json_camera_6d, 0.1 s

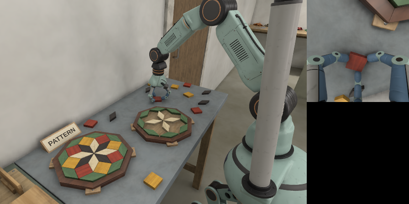R 19 -17 1083, -4 87 49, -100 -7 4, 48, tips 0 -31 134, 28 16 133, -28 16 134. Base. Camera 525, 3 -87 -49
{"arm": {"position": [0.019, -0.017, 1.083], "rotation": [-0.071, 0.491, -0.868, -0.997, -0.067, 0.044], "gripper": 0.048, "thumb": [0.000, -0.031, 0.134], "index": [0.028, 0.016, 0.133], "middle": [-0.028, 0.016, 0.134]}, "base": [0.000, 0.000, 0.000]}

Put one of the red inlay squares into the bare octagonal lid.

{"arm": {"position": [0.019, -0.016, 1.083], "rotation": [-0.071, 0.491, -0.868, -0.997, -0.066, 0.044], "gripper": 0.032, "thumb": [0.000, -0.032, 0.135], "index": [0.024, 0.014, 0.132], "middle": [-0.024, 0.014, 0.133]}, "base": [0.000, 0.000, 0.000]}
